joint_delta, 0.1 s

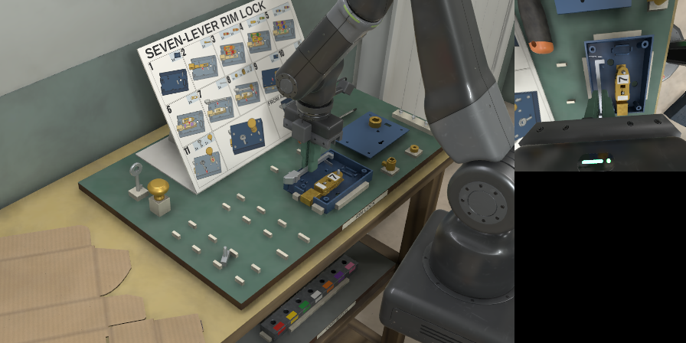R joints 6 37 110 0 34 96, 426 -104 884, 0 0 -100, -98 20 0, 5. Torso joints 480. Base. Camera -36 885 1694, 40 -68 -61, -85 -52 2

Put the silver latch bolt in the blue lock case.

R502510503507484497495 B500500500
